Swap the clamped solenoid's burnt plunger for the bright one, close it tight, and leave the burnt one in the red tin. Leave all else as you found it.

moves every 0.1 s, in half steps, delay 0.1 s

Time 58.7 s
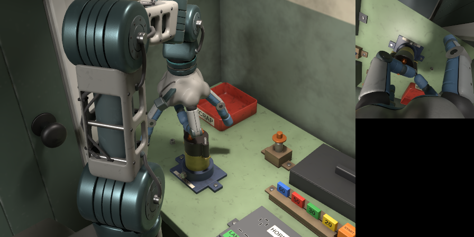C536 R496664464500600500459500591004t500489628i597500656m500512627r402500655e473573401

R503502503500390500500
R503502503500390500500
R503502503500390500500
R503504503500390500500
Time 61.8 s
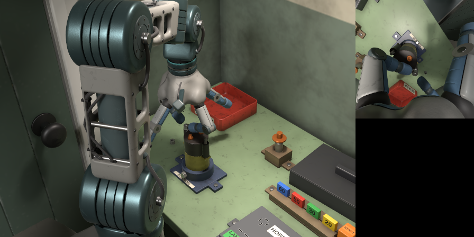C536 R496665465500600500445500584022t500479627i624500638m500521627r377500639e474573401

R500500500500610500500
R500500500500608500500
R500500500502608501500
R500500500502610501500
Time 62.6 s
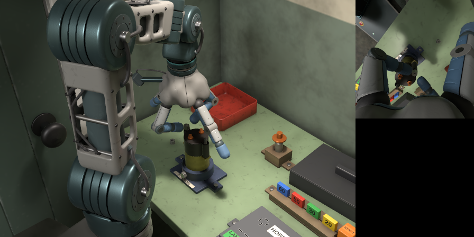C536 R496665465500600501585499552022t500479627i624500638m500521627r376500638e468572404

R500498500500610500500
R500498500500610500500
R500500500500610500500
R500500500500610500500
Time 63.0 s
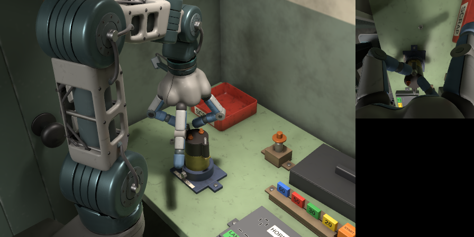C536 R496664465500600500597500475022t500479627i624500638m500521627r376500638e464572406

R500500500500608500500
R500500500500608500500
R500500500500602500500
R500498500500566500500
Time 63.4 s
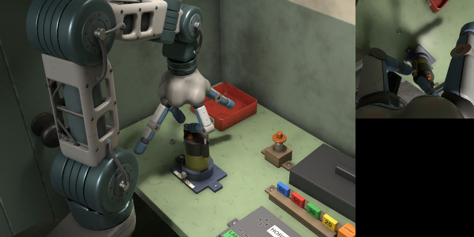C536 R496665465500600500550500413022t500479627i624500638m500521627r376500638e460572409

hold
R501500498
hold
hold
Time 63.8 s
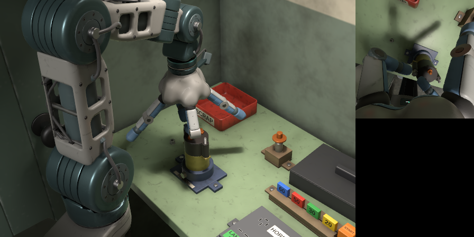C536 R496664465500600500523500403022t500479627i624500638m500521627r376500638e458572410

Rt500505500m500495500
hold
Rt500505500m500495500
Rt500505500m500495500
Rt500505500m500495500
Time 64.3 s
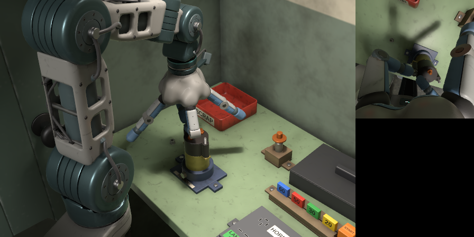C536 R496664465500600500523500403013t500484627i624500638m500516627r376500638e458572410

Rt500505500m500495500
Rt500505500m500495500
Rt500500499m500499499
Rt500501498i499500501m500497497r501500501
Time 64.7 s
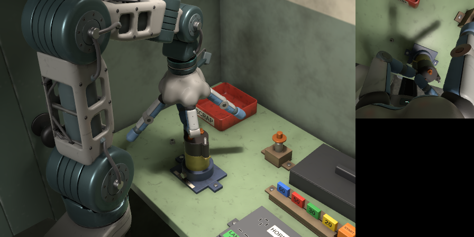C536 R496664465500600500523500403004t500489628i624500638m500512628r376500638e458572410

Rt500501497i496500503m500497496r504500503
R500502500500476500500t500503498i495500505m500497497r505500504
R500500500500434500500i494500505r506500505
R500500500500402500500i493500505r507500505e521500484
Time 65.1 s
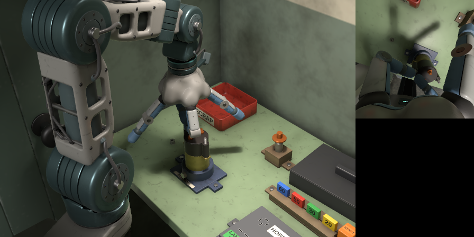C536 R496664465500600500529500404004t500489627i621500641m500512627r380500641e458572410

R500500500500392500500i495500504m500496497r507500505
R501500498500390500500i493500505m500495497r507500505
R501502498500390500500t500503497i493500505m500495496r506500504
R501502498502390501500i493500505m500494496r507500504
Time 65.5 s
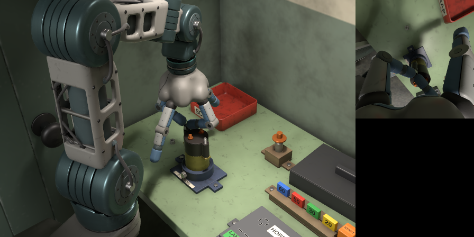C536 R496664465501600500586499450004t500489627i614500646m500512627r387500647e462572407

R501502498502390501500t500504497i493500504m500494495r507500504
R501502498500390500500i494500503r507500504
R501502498500390500500
R501502498500390500500i494500503r505500503
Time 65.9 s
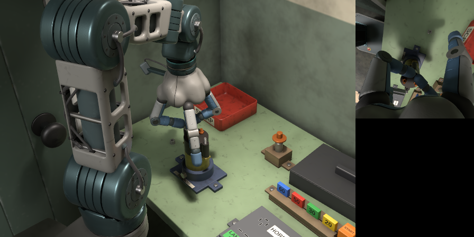C536 R496664465500600501596499527004t500489627i605500652m500512627r395500651e466572404

R503502500500390500500i494500503r505500503
R503502500500390500500
R503502500499390502500
R503502500500390500500i498500501r502500501
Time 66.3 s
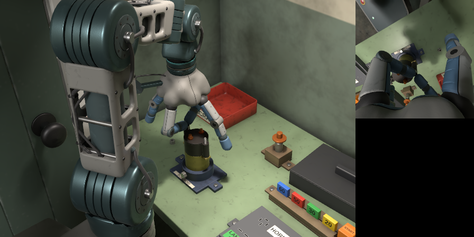C536 R496664465500600501547499588004t500489627i599500655m500512627r400500655e470572402

R504502501500390500500
R504502501500390500500
R504502501500390500500
R503502503500390500500
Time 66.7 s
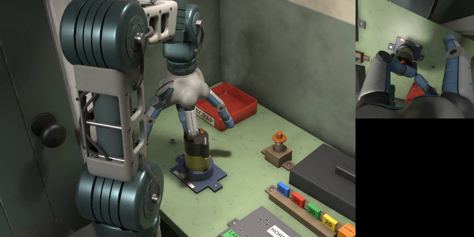C536 R496664464500600500469500595004t500489627i598500656m500512627r402500656e473573401

R503502503500390500500
R503502503500390500500
R503502503500390500500
R503502503500390500500
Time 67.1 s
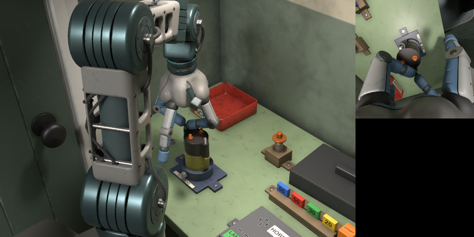C536 R496664464500600500410500543004t500489627i598500656m500512627r402500656e476573400

R502502504500390500500
R500502503500390500500
R500502503500390500500
R500502503500414500500
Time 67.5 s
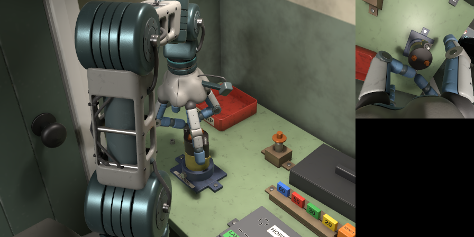C536 R496664464500600499406500465004t500489627i598500656m500512627r402500656e478574400

R500502503500456500500
hold
hold
hold
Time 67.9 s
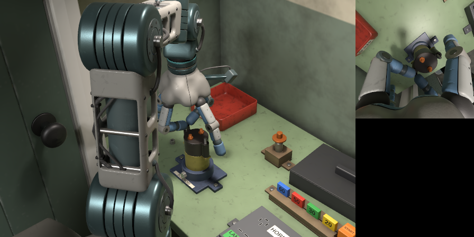C536 R496664464500600499427500431004t500489627i598500656m500512627r402500656e478574400

R500500500500500500500
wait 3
R499502502500502500500t500502498m500496497
R499502502500504500500t500501500m500499500
R499502502500504500500t500498500m500502500
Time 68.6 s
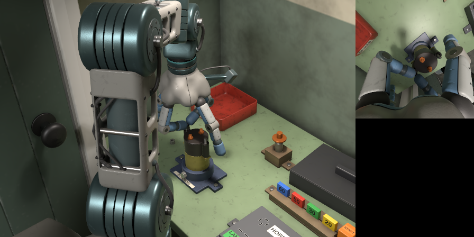C536 R496664464500600499427500432004t500489627i598500656m500512627r402500656e478574400

R499502502500512500500t500496500m500504500
R500502503500548500500t500491500i505500498m500509500r495500498
R502500501500586500500t500492500i514500492r486500492
R500500500500606500500i517500490r485500491
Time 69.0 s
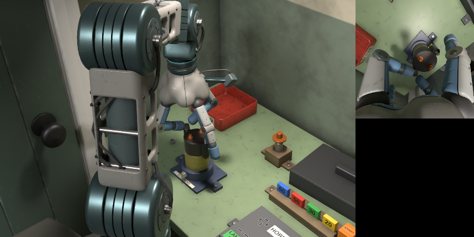C536 R496664465500600499413500451016t500483627i600500655m500517627r399500655e478574400

R500500500500610500500i518500487m500502500r486500490
R500500500500610500500i513500490r486500490
R500500500500610500500i509500492r490500492
R500500500500610500500i505500496r493500494
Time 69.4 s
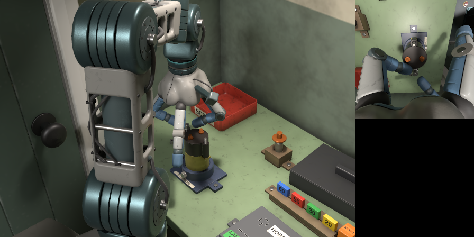C536 R496664465500600500404500528022t500479627i619500642m500520627r381500643e476573401

R500500500500610500500
R500500500500610500500i502500499r498500498
R500500500500608500500
R500500500500608500500
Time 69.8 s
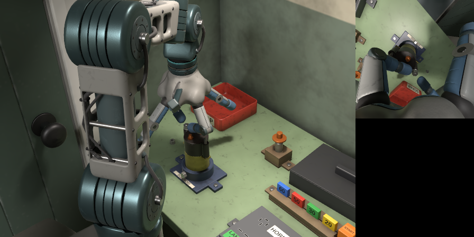C536 R496664465500600500454500589022t500479627i624500638m500520627r377500639e474573401

R500498500500610500500
R501498498500610500500
R501500498500610500500
R500500500500610500500
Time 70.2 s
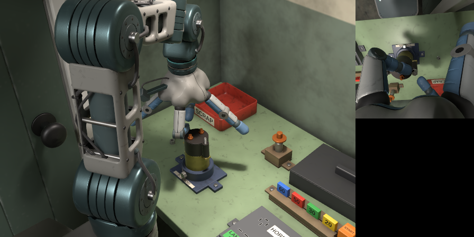C536 R496664465500600500531500595022t500479627i624500638m500520627r376500638e471573402

R500500500500608500500
R500500500500608500500
R500500500500610500500
R500500500500610500500
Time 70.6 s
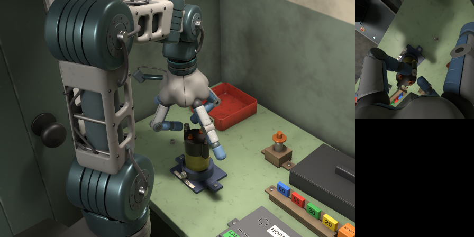C536 R496664465500600500590500544022t500479627i624500638m500520627r376500638e467572404

R498500499500610500500
R498500499500608500500
R500498500500608500500
R500498500500610500500
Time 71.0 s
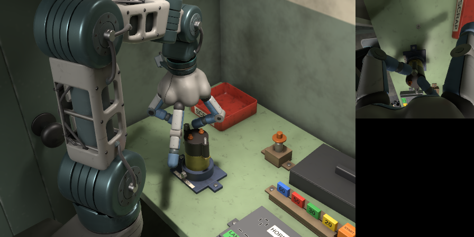C536 R496664464500600500594500466022t500479627i624500638m500520627r376500638e463572406

R500500500501610498500
R500500500501610498500
R500500500500602500500
R500500500500564500500
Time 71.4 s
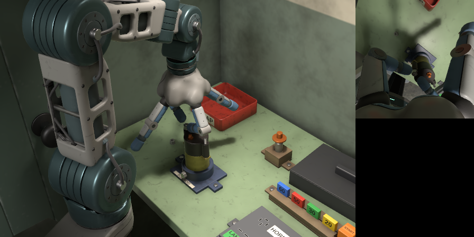C536 R496664465501600500541500409022t500479627i624500638m500520627r376500638e459572409

R500500500500524500500
hold
hold
Rt500505500m500495500
hold
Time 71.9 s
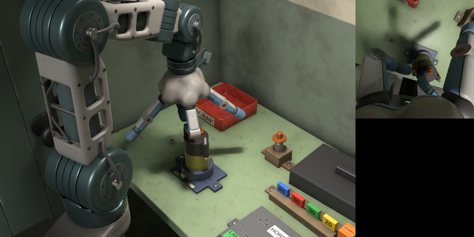C536 R496664465500600500522500403022t500479627i624500638m500520627r376500638e457572410

Rt500505500m500495500
Rt500505500m500495500
Rt500505500m500495500
Rt500505500m500495500
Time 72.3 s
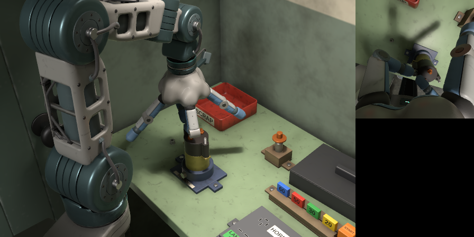C536 R496664465500600500523500403011t500485628i624500638m500515627r376500638e457572410

Rt500505500m500495500
Rt500500499m500500499
Rt500501498i499500501m500497497r501500501
Rt500502497i497500503m500496496r503500503
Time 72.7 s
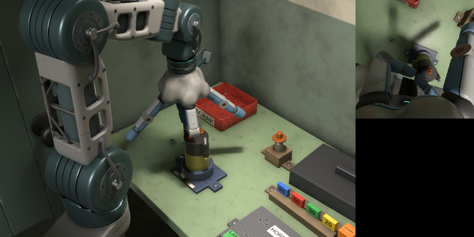C536 R496664465501600500523500403004t500489629i624500638m500512629r376500638e457572410

Ri495500504r505500504
Ri494500505r506500505
Rt500503498i494500505r506500505
Ri493500505m500495496r507500505
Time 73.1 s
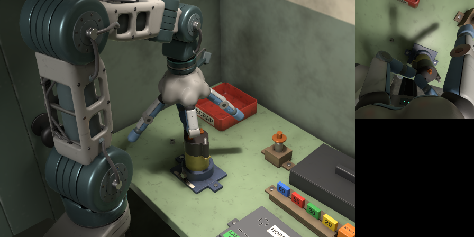C536 R496664465500600500523500403004t500489627i619500642m500512627r381500642e457572410

Rt500504497i493500505r507500505
Ri493500505m500494495r507500505
Ri504500497r496500497
Ri504500497r495500497
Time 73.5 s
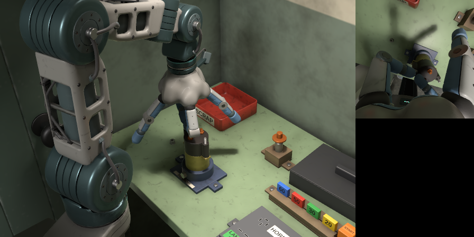C536 R496664465500600500523500403004t500489627i612500648m500512627r388500648e457572410

Rr496500497
Ri503500497r498500498
Ri504500497r498500498
Ri505500496
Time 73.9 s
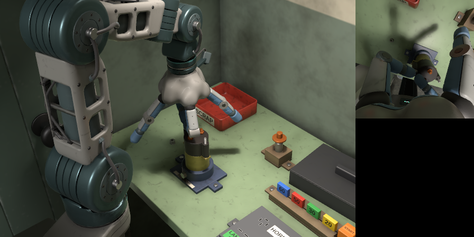C536 R496664465500600500523500403004t500489627i616500645m500512627r384500645e457572410

Ri505500496r496500497
hold
hold
hold
R500500500500456500500
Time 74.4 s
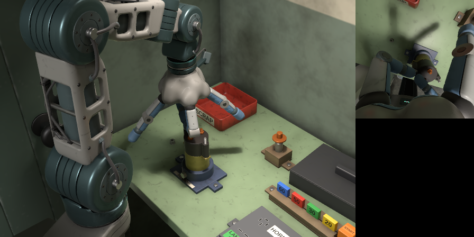C536 R496664465500600500523500403004t500489627i621500640m500512627r380500642e457572410

R500500500500410500500e520500486
R500500500500390500500
R500500500500390500500
R500500500500392500500
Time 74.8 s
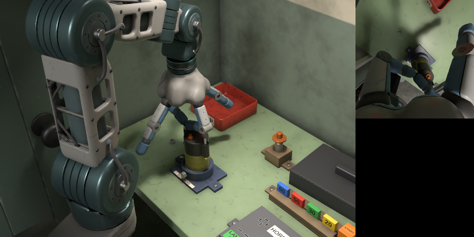C536 R496664465501600500568500426004t500489627i621500640m500512628r380500641e460572408

R501500498500390500500
R501500498500390500500
R501500498500390500500
R501500498499392502500
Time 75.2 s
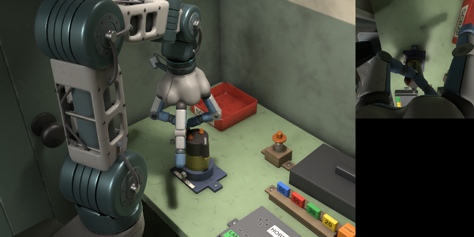C536 R496664465501600500600499497004t500489628i621500640m500512628r380500641e464572405

R503502500499392502500
R503502500500390500500
R503500500500390500500
R503502500500392500500
